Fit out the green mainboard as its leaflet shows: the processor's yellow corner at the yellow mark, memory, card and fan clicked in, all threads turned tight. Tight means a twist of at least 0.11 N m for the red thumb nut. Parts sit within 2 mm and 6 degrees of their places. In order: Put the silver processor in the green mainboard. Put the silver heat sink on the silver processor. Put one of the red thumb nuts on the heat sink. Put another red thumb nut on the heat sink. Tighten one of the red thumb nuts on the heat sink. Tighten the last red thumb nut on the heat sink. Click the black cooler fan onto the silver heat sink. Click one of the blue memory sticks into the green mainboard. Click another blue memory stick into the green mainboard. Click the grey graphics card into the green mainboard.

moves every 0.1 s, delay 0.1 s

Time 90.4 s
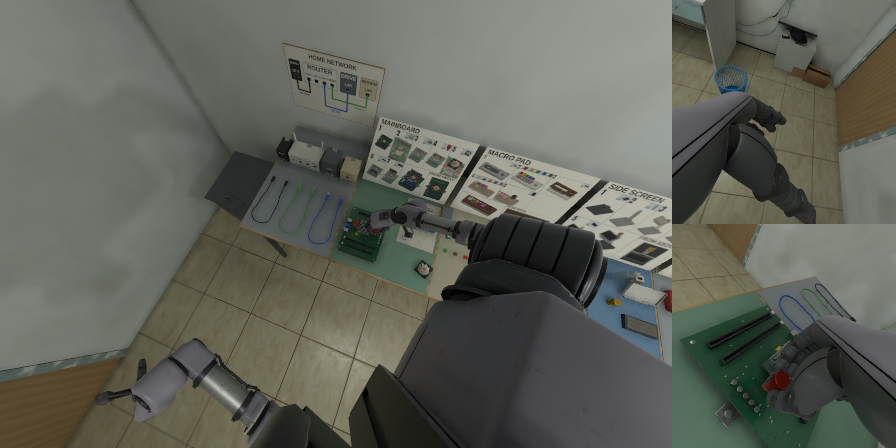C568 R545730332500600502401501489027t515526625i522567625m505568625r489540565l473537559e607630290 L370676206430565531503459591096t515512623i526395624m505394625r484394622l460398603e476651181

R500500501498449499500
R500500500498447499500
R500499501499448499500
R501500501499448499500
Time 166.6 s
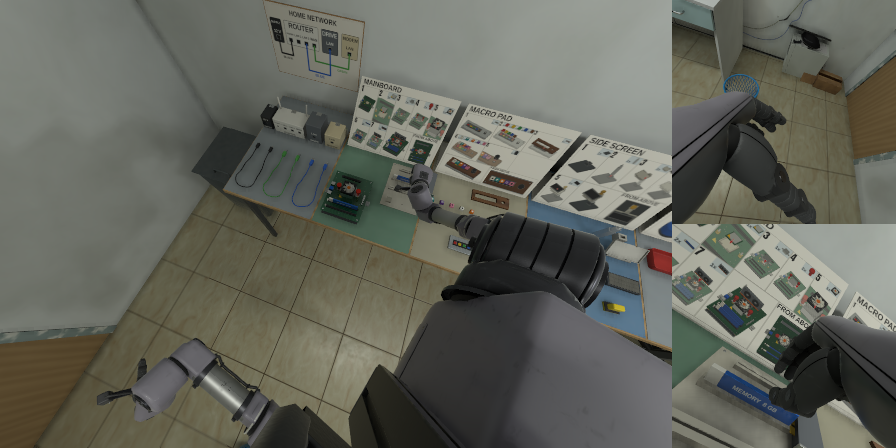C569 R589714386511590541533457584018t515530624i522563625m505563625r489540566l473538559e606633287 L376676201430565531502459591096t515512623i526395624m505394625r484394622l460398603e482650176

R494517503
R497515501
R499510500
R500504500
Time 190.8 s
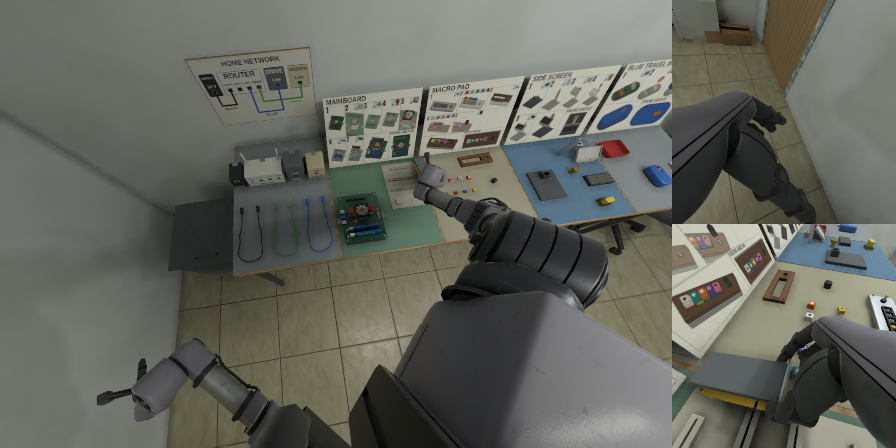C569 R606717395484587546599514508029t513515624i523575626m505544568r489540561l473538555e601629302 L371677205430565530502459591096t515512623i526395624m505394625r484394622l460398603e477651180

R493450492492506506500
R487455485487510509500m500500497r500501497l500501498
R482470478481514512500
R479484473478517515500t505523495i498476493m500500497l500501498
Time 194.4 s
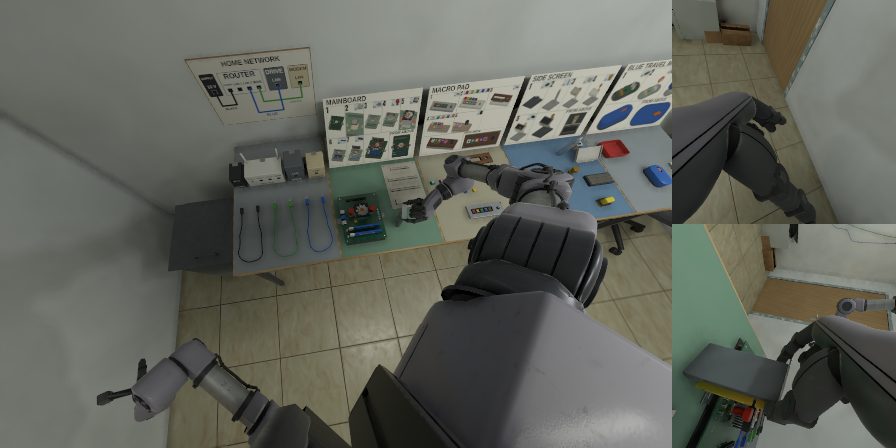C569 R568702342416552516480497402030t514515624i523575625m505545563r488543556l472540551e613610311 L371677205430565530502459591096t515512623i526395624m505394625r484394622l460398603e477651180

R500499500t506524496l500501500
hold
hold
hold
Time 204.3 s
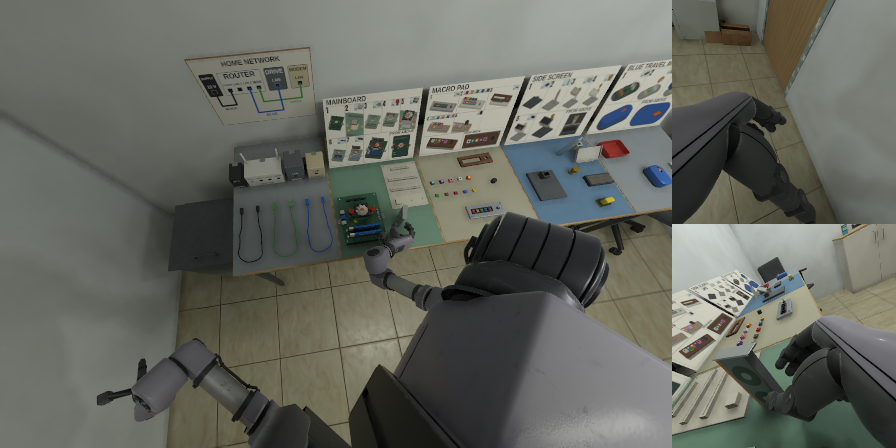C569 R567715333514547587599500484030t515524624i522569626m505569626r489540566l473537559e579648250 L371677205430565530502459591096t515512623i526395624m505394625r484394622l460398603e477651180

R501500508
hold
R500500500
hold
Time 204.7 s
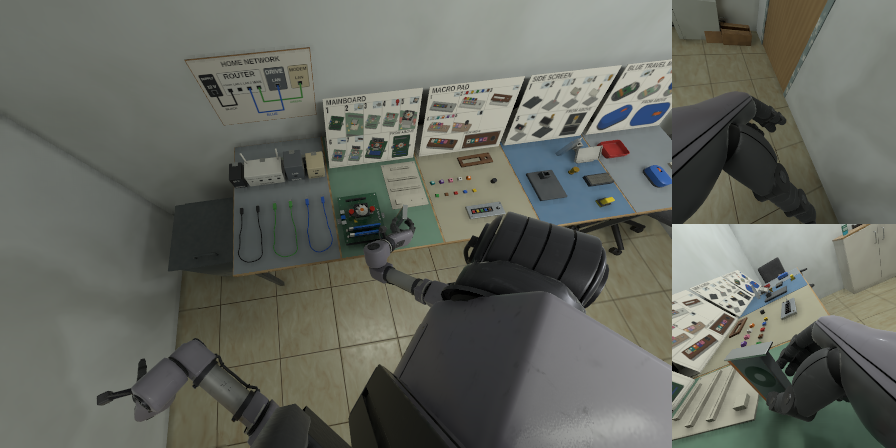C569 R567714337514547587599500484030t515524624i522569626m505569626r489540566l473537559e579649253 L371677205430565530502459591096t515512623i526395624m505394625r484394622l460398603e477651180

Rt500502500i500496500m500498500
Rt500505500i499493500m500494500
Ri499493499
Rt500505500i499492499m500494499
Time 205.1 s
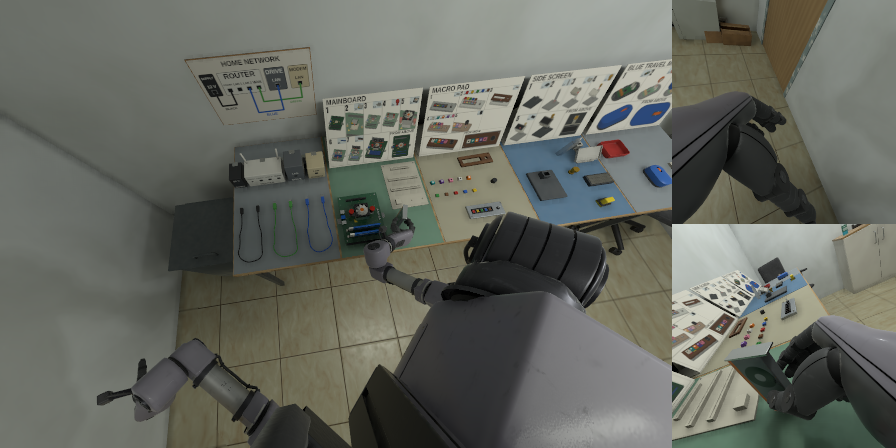C569 R567714337514547587599500484023t515527624i522564626m505566626r489540566l473537559e579649253 L371677205430565530502459591096t515512623i526395624m505394625r484394622l460398603e477651180

Rt500504500i499493500m500494500
Rt500504500m500495500
Rt500502500i500499500m500495500
Rt500499500m500494500
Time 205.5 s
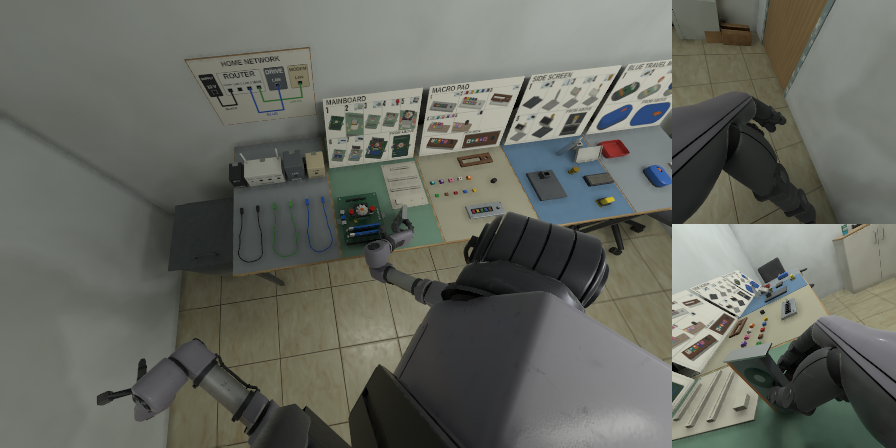C569 R567714337514547587599500484013t515531625i521558626m505559626r489540566l473537559e579649253 L371677205430565530502459591096t515512623i526395624m505394625r484394622l460398603e477651180

Rt500508498i499494498m500497498
Rt502525491i499486495m500491494r500500497l500501498
Rt504538482i498480492m500485491l500500497
Rt506541479i498478490m500482490r500500497
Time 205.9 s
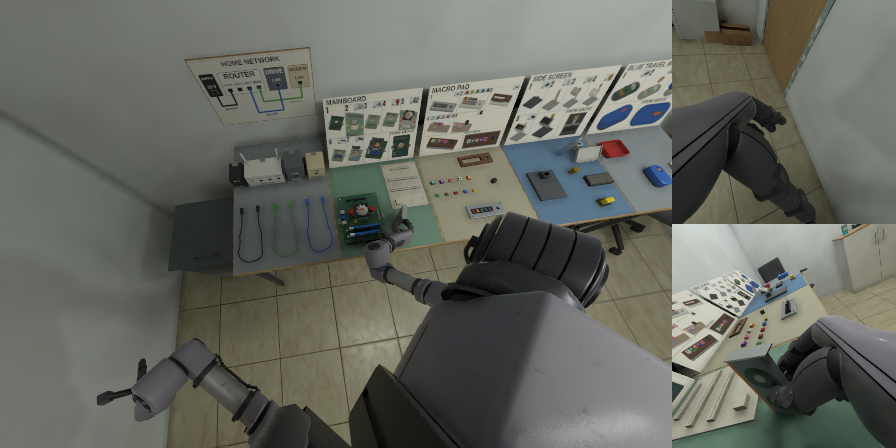C569 R567714337514547587599500484009t515533624i521557626m505557625r489540564l473538558e579649253 L371677205430565530502459591096t515512623i526395624m505394625r484394622l460398603e477651180

R500499499r500500497l500500498
R499493493i498477489r500500497l500500498
R497486487501501501500r500500497l500500498
R494482489503504504500r500500497l500500498
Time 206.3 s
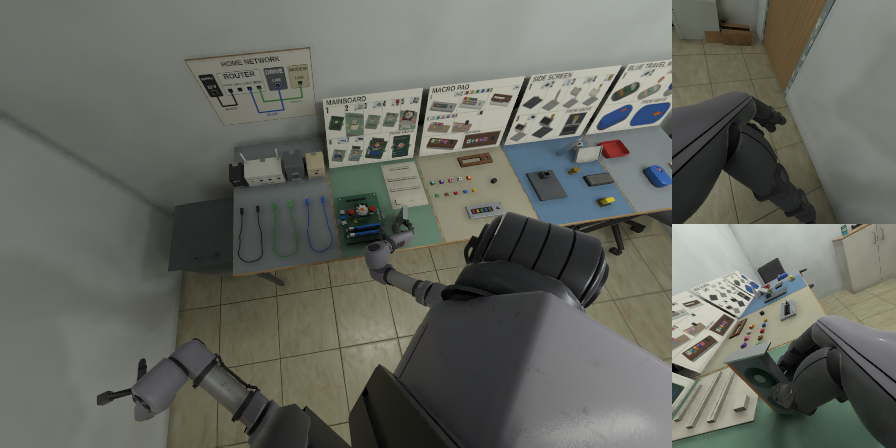C569 R567711334515547587599501483009t515533624i521557626m505557625r489540560l473537555e581648250 L371677205430565530502459591096t515512623i526395624m505394625r484394622l460398603e477651180

R490480497506509508500
R485478506510515513500r500501497l500501498
R482476512513519517500
R481475514515521519500
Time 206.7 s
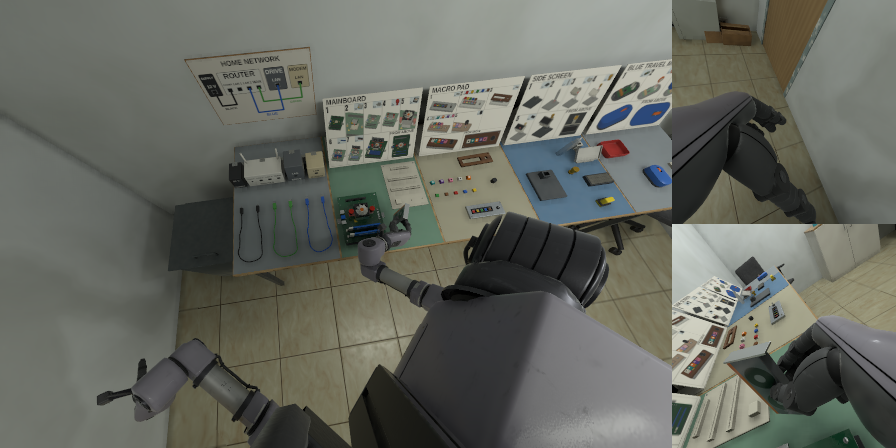C569 R562703334523540589593518468009t515533624i521557626m505557625r488541557l473538553e578649249 L371677205430565530502459591096t515512623i526395624m505394625r484394622l460398603e477651180

R480475515515522519500r500501499l500501499
R480479515514522519500
R480482515514522519500
R480485515515522519500r500501500l500501499
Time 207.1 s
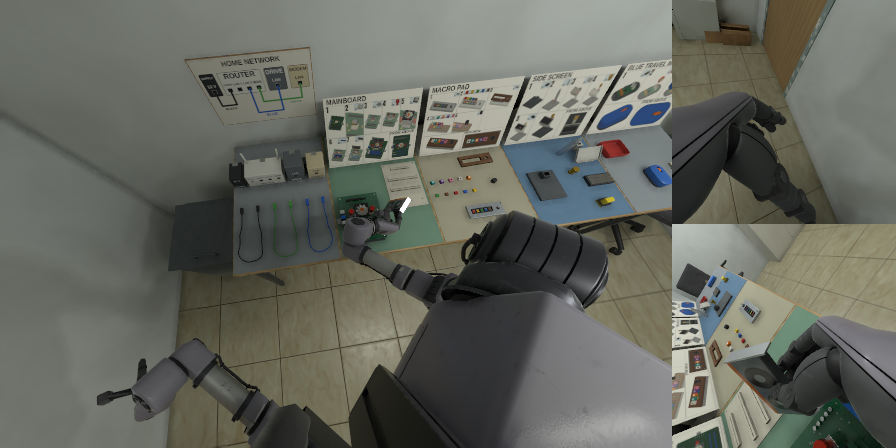C569 R555693340541530586569551449009t515533624i521557626m505557625r488542556l472539552e570651258 L371677205430564530502459591096t515512623i526395624m505394625r484394622l460398603e477651180

R480488515515522519500
R480492515514522519500
R480495516515522520500
R481497516515521519500
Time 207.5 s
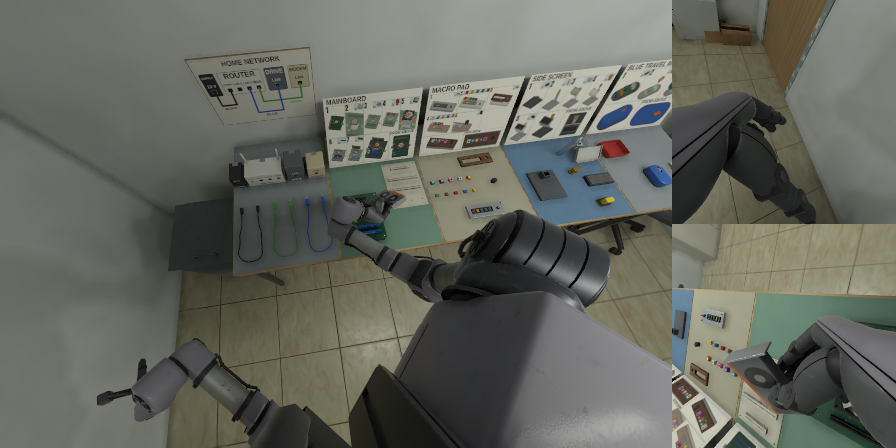C569 R547688346561527575533578446009t515533624i521557626m505557625r488543556l472540551e562652268 L371677205430565530502459591096t515512623i526395624m505394625r484394622l460398603e477651180

R481498515514522520500
R481499515514522520500
R481499516515522520500
R482499515515522519500
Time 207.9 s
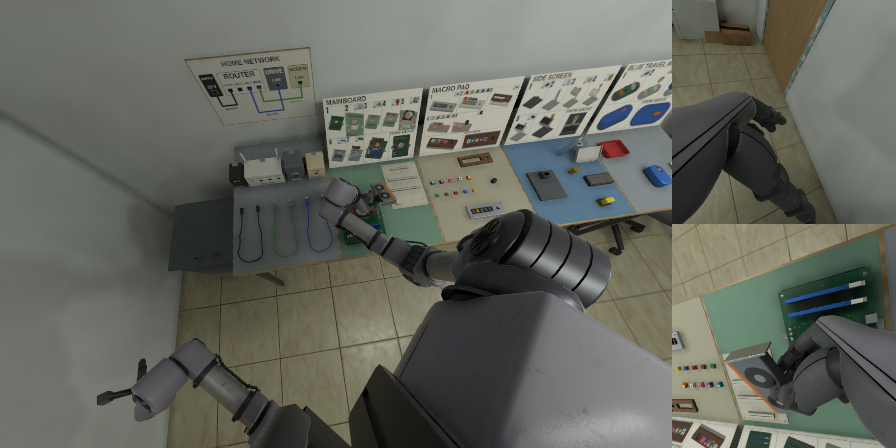C569 R539688352574532559492592461009t515533624i521557626m505557625r488543556l472540551e556651278 L371677205430564531502459591096t515512623i526395624m505394625r484394622l460398603e477651180

R483498514515522519500
R485498513516522519500
R488499512516522518500
R489499511516523518500
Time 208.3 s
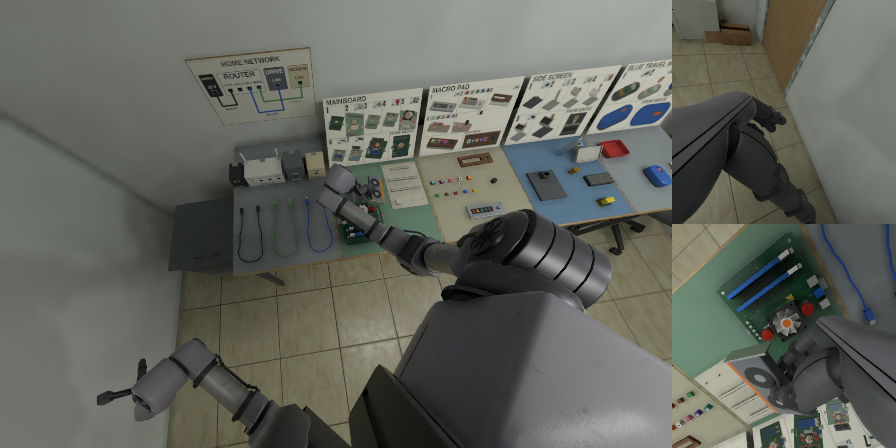C569 R532687358581542541458590491009t515533624i521557626m505557625r488543556l472540551e555650285 L371677205430565531502459591096t515512623i526395624m505394625r484394622l460398603e477651180

R490498510515523517500
R491498509516523517500
R493498508516523516500t507538480i498476488
R494499507516524516500
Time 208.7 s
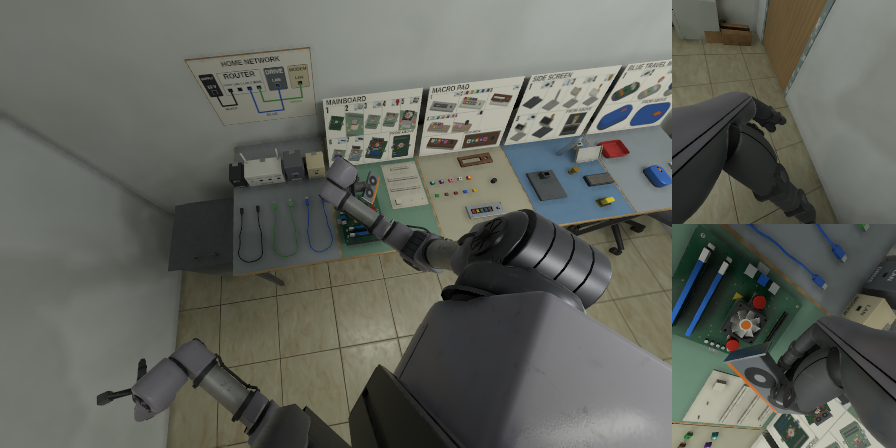C569 R528687362579556523439572534009t515533624i521557626m505557625r488543556l472540551e558649288 L371677205430565530502459591096t515512623i526395624m505394625r484394622l460398603e477651180

R495499506516524515500
R495502505516524515500
R495505505517524516500
R495510505516524515500
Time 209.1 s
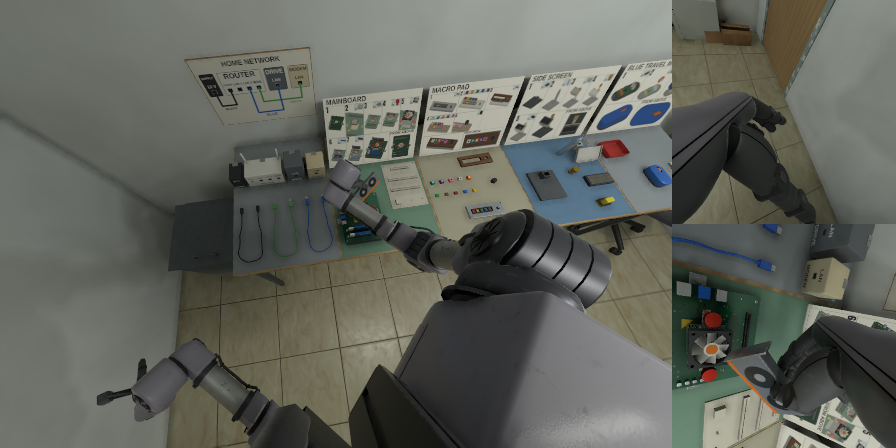C569 R525689364570570510445545570008t515533624i521557626m505557625r488543556l472540551e561649287 L371677205430565530502459591096t515512623i526395624m505394625r484394622l460398603e477651180

R496514505516524515500
R495519506516524516500
R496522505516524516500
R496523504515522514500
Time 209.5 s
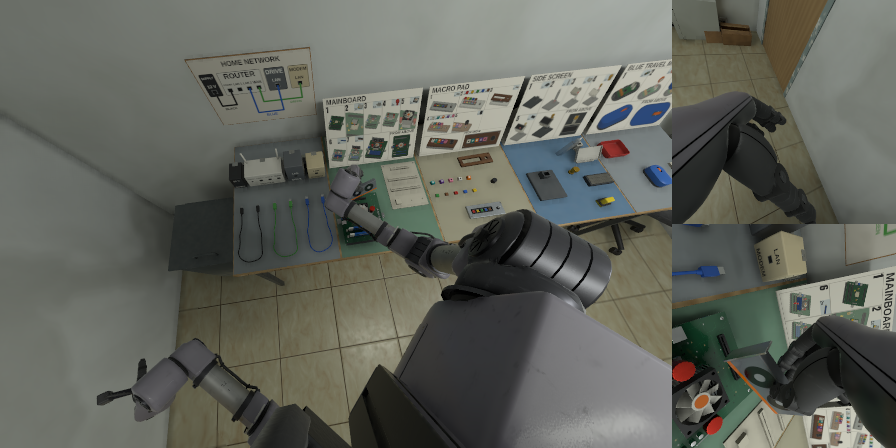C569 R523697366556583505468516593008t515533624i521557626m505557625r488543556l472540551e561650283 L371677205430565530502459591096t515512623i526395624m505394625r484394622l460398603e477651180

R497522503513518512500
R498520502508511508500
R499519501504505504500
R499512500501502501500
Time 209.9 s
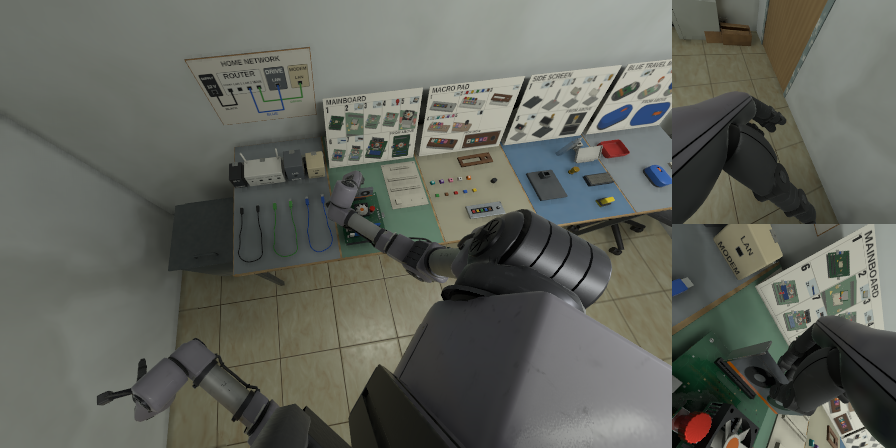C569 R521706367546588507485500599008t515533624i521557626m505557625r488543556l472540551e558651281 L371677205430565530502459591096t515512623i526395624m505394625r484394622l460398603e477651180

R500504500
Ri498475488m500483491
hold
hold
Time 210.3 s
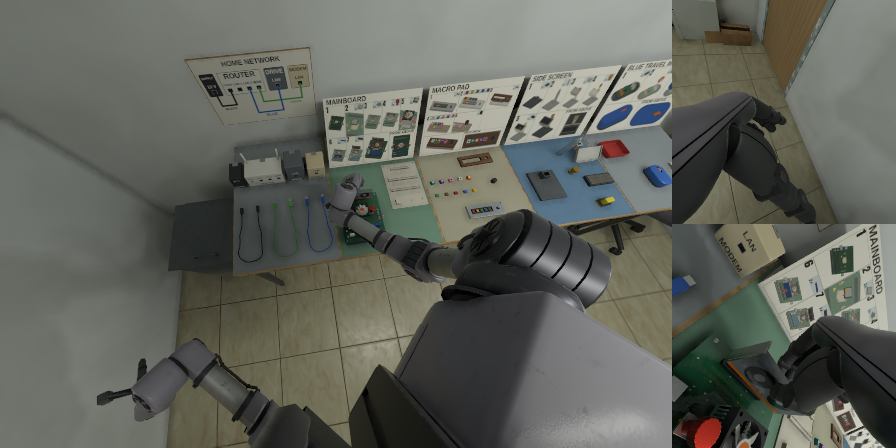C569 R521707367546588507485500599008t515533624i521557626m505557625r488543556l472540551e558651281 L371677205430565530502459591096t515512623i526395624m505394625r484394622l460398603e477651180

R500501501501499502500
R501503502502497504500
R502505502502497504500
R501505501502498503500
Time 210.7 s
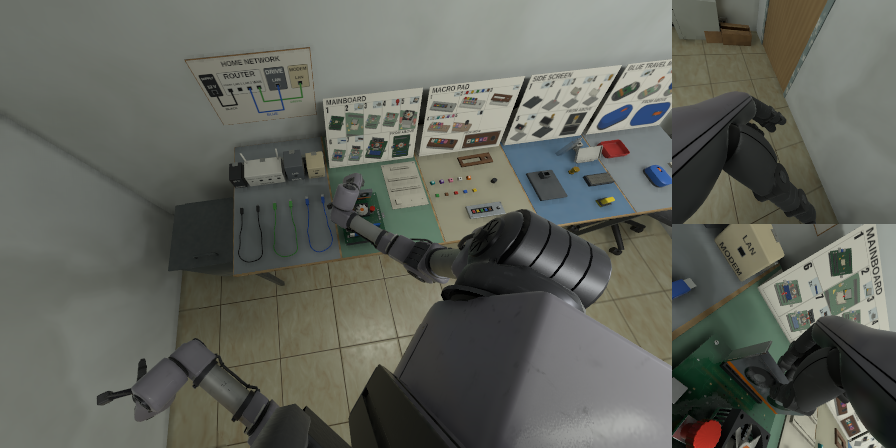C569 R522709368542590510482497598008t515533624i521557626m505557625r488543556l472540551e561651281 L371677205430565530502459591096t515512623i526395624m505394625r484394622l460398603e477651180

R500505501
R500505500
R500503500
hold
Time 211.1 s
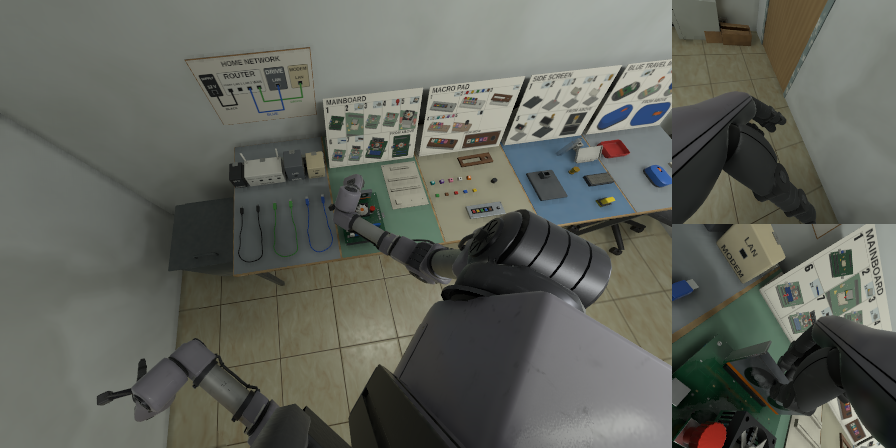C569 R521710368541591511482496598008t515533624i521557626m505557625r488543556l472540551e561651280 L371677205430564530502459591096t515512623i526395624m505394625r484394622l460398603e477651180

hold
R501502499t507542477i498473486m500481490
R502505499t508545473i498471484m500480488
R502507498m500479488
R503509497
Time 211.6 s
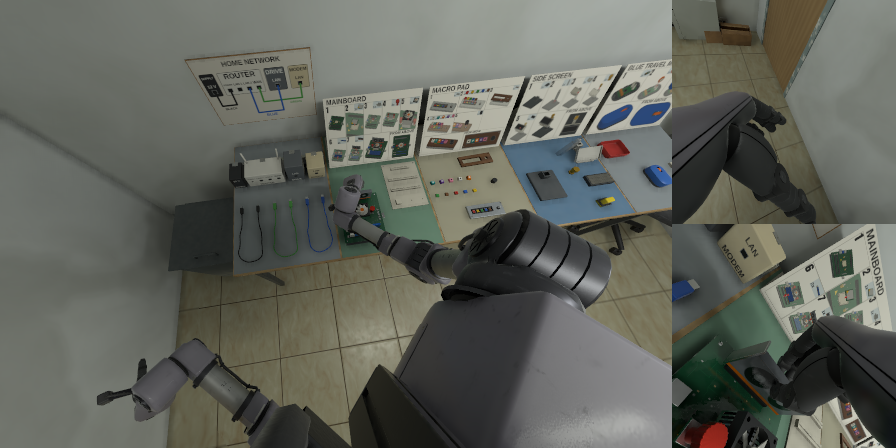C569 R521711368541590512481496598008t515534624i521556626m505557625r488543556l472540551e561651280 L371677205430564530502459591096t515512623i526395624m505394625r484394622l460398603e477651180

R503511495500500498500
R504514494500501497500
R505515494499501498500t507545472i498473486m500478486
R506516493
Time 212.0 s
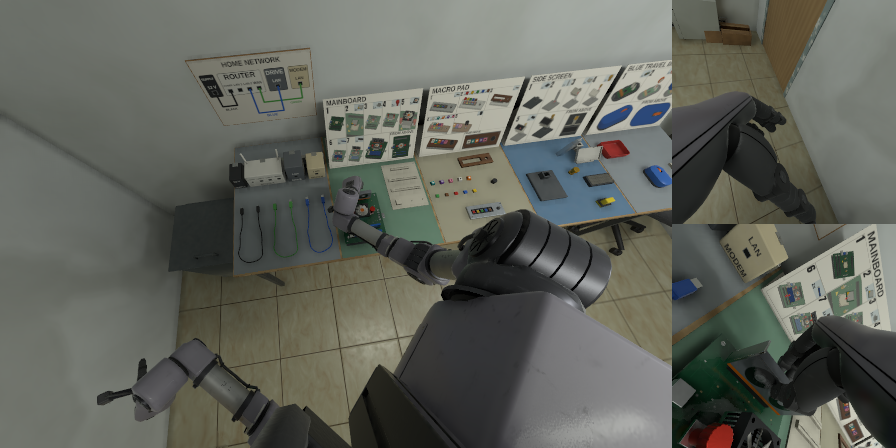C569 R520712368543589513482495598008t514534624i521556626m505557625r488543556l472540551e559651279 L371677205430564531502459591096t515512623i526395624m505394625r484394622l460398603e477651180

R507517492
R507518492
R505517492
R506518491498500499500
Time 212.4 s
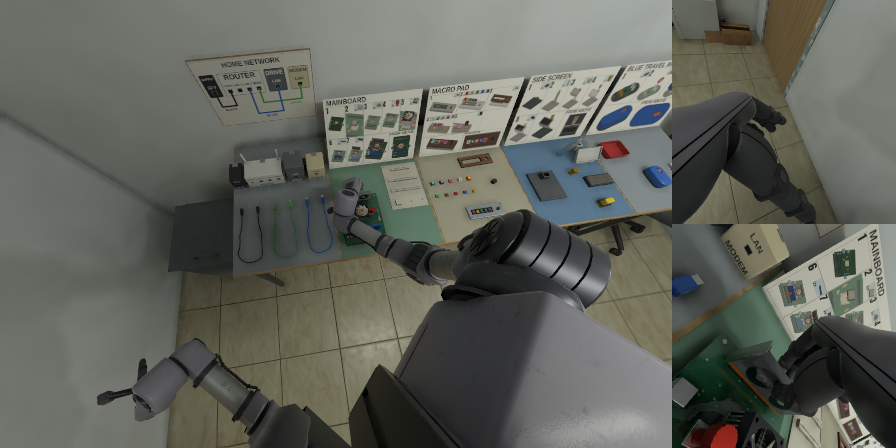C568 R521713367543589513482495598008t513534623i521557626m505557624r488543556l472540551e559651279 L371677205430564531502459591096t515512623i526395624m505394625r484394622l460398603e477651180

R506519490
hold
hold
R503505494499500500500
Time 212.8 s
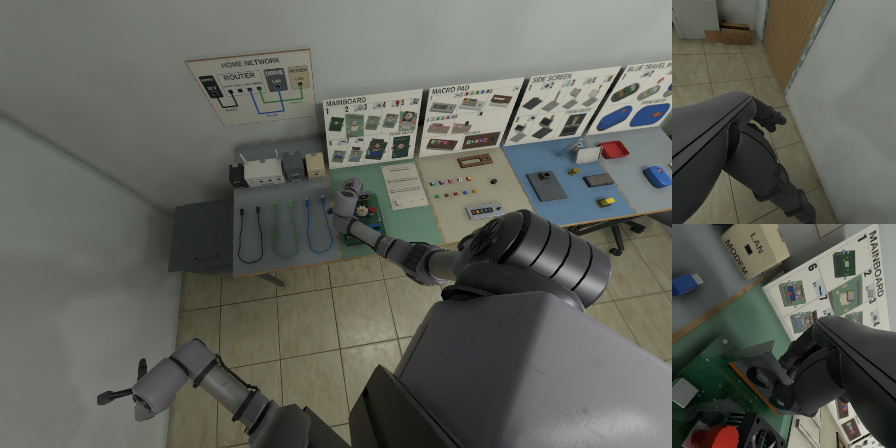C568 R521713367544589514482494598008t513534623i521557626m505557624r488543556l472540551e559651279 L371677205430564531502459591096t515512623i526395624m505394625r484394622l460398603e477651180

R505508493498500500500
R505508494
R504504496
hold
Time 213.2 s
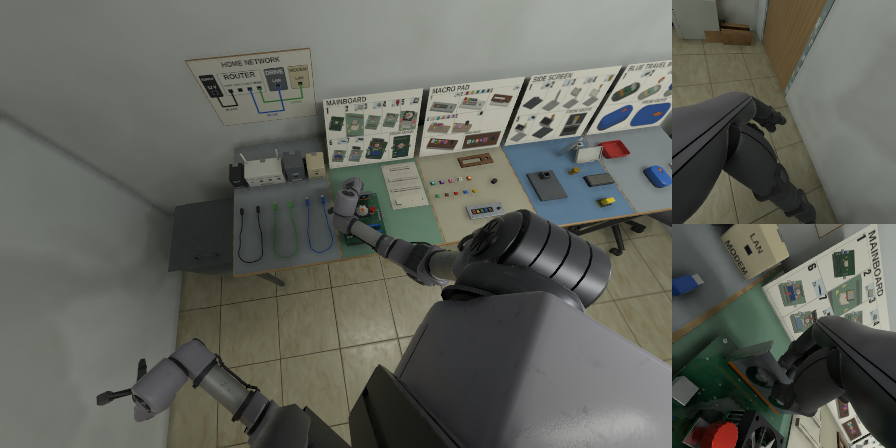C568 R521712367543589513482494598008t514534623i521557626m505557624r488543556l472540551e559651279 L371677205430564531502459591096t515512623i526395624m505394625r484394622l460398603e477651180

hold
hold
R503501497
R503499498498500499500
R503499499
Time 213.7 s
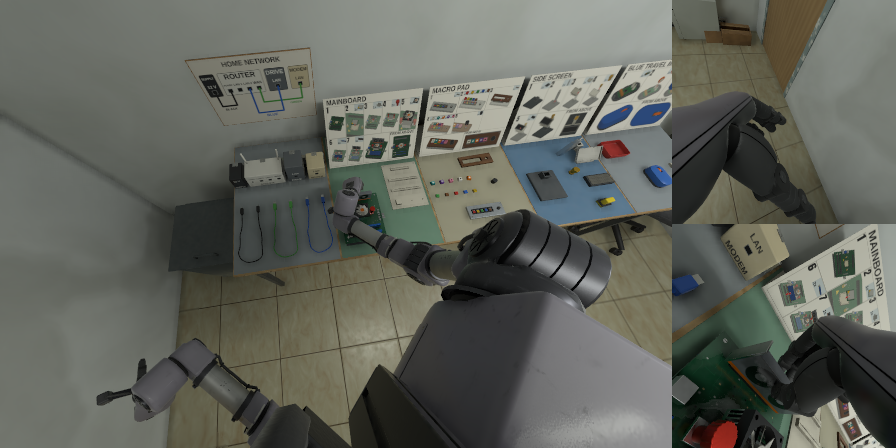C569 R521712367543589513482495598008t515534623i521557626m505557624r488543556l472540551e560651279 L371677205430564531502459591096t515512623i526395624m505394625r484394622l460398603e477651180

hold
hold
R502500500
R502500501
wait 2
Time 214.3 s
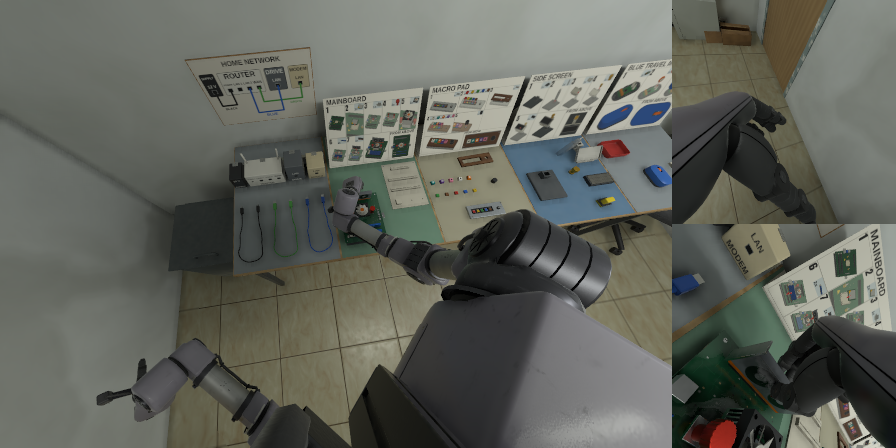C569 R519712368543589513480496598008t515534623i521557626m505557624r488543556l472540551e559651281 L372677203429564529501459591096t515512623i526395624m505394625r484394622l460398603e478651180

hold
R502500501
hold
R502500501
hold
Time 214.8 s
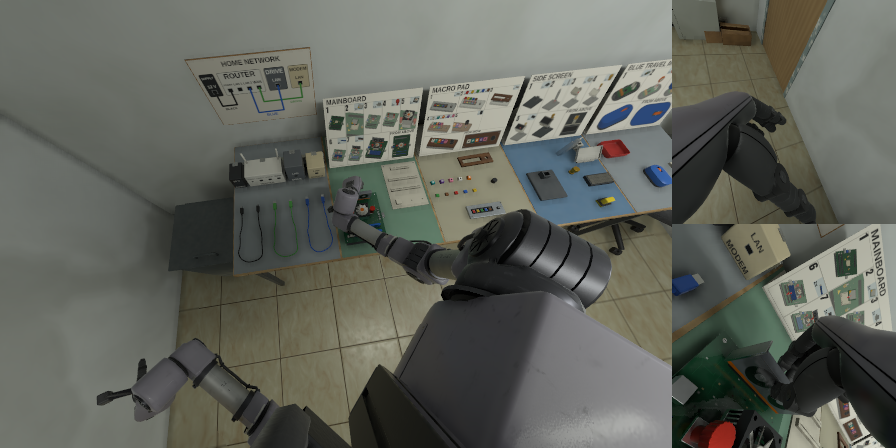C569 R521712367544589512482496598008t515534623i521557626m505557624r488543556l472540551e559651280 L371677205430565530502459591096t515512623i526395624m505394625r484394622l460398603e477651180

hold
R503501501t502525490i499486494m500488494
Rt501500500i500499500m500499500
Rt500499500i500501500m500501500
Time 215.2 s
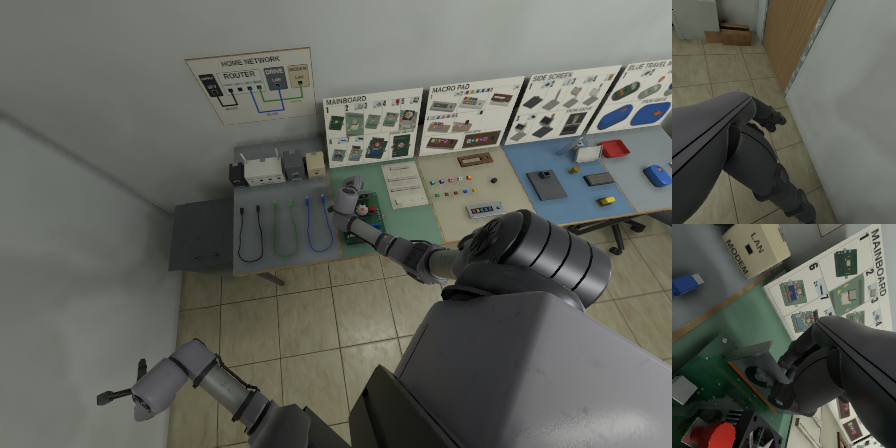C569 R521712368544589512482496598009t515533623i521557626m505557624r488543556l472540551e559651280 L371677205430564530502459591096t515512623i526395624m505394625r484394622l460398603e477651180

hold
Rt499501500i500501500m500501500
Rt499500500i500501500m500501500
Rt500497500i500505500m500505500
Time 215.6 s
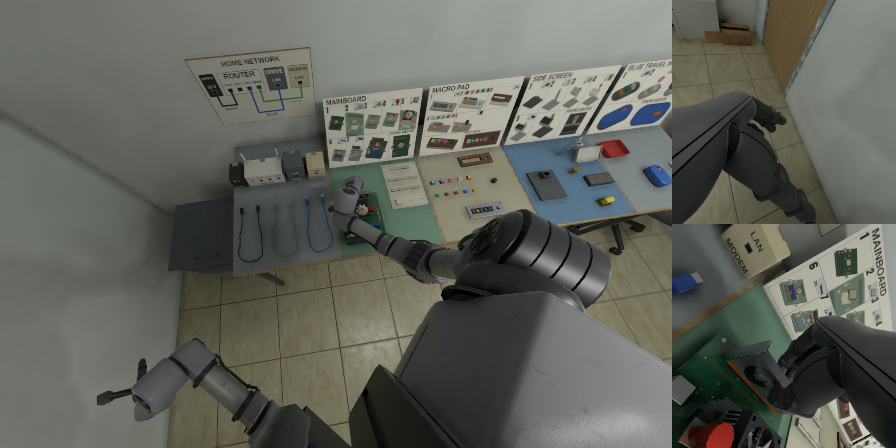C569 R521712368544589512482496598013t515531624i521559626m505559625r488543556l472540551e559651280 L371677205430565530502459591096t515512623i526395624m505394625r484394622l460398603e477651180

Rt500495500i501509499m500508500r500498505l500499504
Ri501506499m500506500r500499505
Rt500499500m500502500r500499505l500499505
R499499500r500499505l500499504
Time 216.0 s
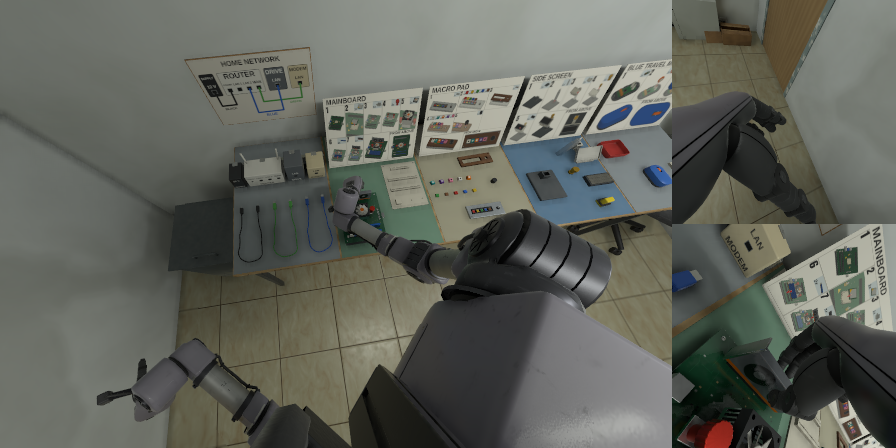C569 R522713368544589512482496598025t515526624i522566625m505566625r488541560l473539555e559651280 L371677205430565530502459591096t515512623i526395624m505394625r484394622l460398603e477651180

R499497500r500499505l500499504
R499494500
R500489500
R500486500
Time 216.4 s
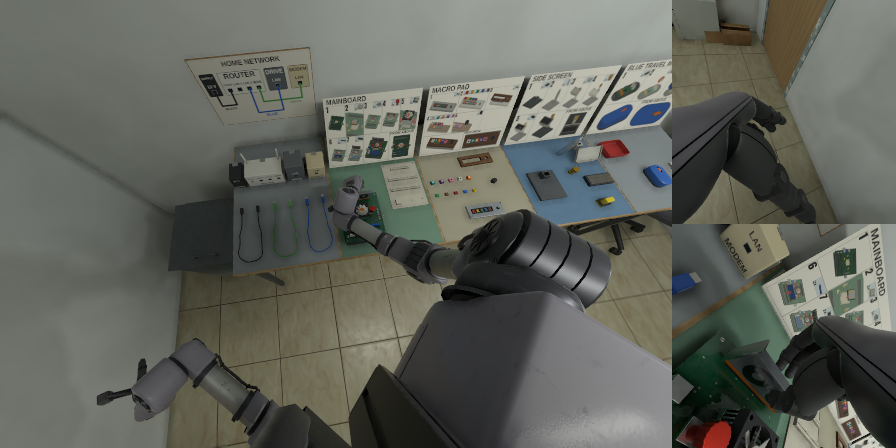C569 R521711368544589512482496598024t515527624i522566625m505566625r489540566l473538559e560651280 L371677205430565530502459591096t515512623i526395624m505394625r484394622l460398603e477651180

R500486500
R500490500
R500495500
hold
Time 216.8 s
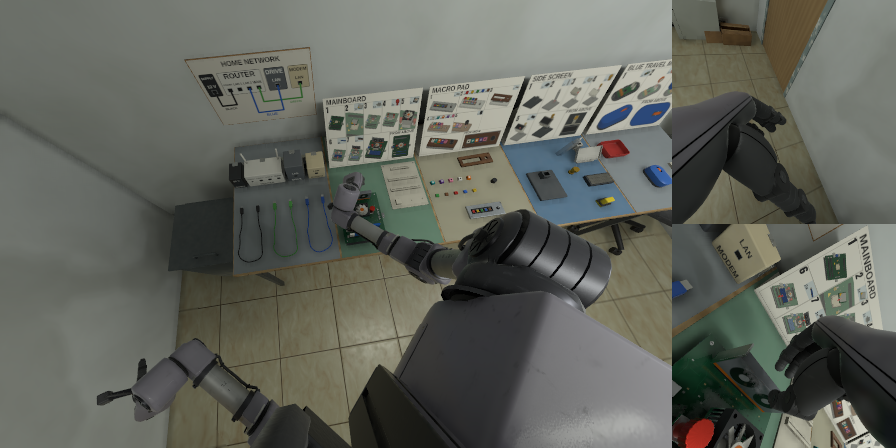C569 R522706368544589512482496598024t515527624i522566625m505566625r489540566l473538559e561651280 L371677205430565530502459591096t515512623i526395624m505394625r484394622l460398603e477651180

hold
R500500500
hold
R501496496t500496500i500505500m500505500
R502488489t500492500i501508500m500509500
